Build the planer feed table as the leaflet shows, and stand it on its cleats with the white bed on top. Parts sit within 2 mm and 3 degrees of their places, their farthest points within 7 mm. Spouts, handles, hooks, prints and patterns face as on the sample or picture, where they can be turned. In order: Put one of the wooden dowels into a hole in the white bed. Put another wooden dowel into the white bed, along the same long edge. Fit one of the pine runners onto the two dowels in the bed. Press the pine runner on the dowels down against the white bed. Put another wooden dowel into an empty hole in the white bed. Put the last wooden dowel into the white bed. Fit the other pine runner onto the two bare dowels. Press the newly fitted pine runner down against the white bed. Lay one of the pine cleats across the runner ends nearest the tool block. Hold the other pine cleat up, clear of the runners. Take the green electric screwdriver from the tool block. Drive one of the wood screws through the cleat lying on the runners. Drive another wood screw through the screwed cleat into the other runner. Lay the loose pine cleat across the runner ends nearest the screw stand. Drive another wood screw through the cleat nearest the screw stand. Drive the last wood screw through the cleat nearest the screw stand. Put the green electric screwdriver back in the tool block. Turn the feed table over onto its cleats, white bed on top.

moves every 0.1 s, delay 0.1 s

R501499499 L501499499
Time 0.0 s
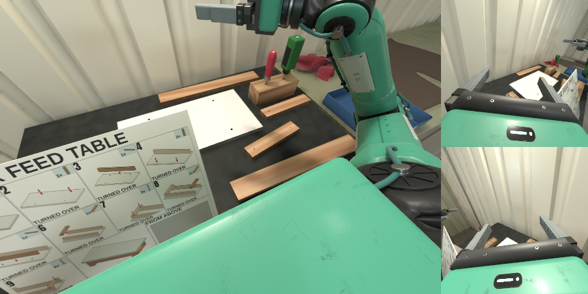C555 R496525351408507539539497592110e612586338 L376544284533507594594501466110e371623194 E475555

R497500500500499499500 L497498498498500500500
R492502501499498498496 L492496497495499501500
R482504504498495497500 L484494496491498502500
R470507506497492494497 L477491495486497503500
R460509508496489492500 L474490496483496504500
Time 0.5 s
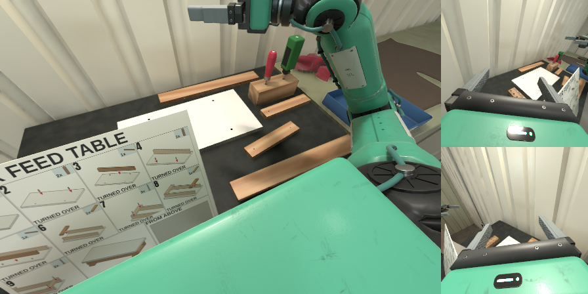C555 R490526352406511534534497594103e608586341 L371542283531518593595499468110e366617191 E475555

R455511509494487491495 L474491499483496504500
R453512509494487490500 L479494506484495503500
R453512509494487490494 L487497514484495504500
R454513508494488490500 L495504520484495505500
R456513506493488490500 L503512525485495505500
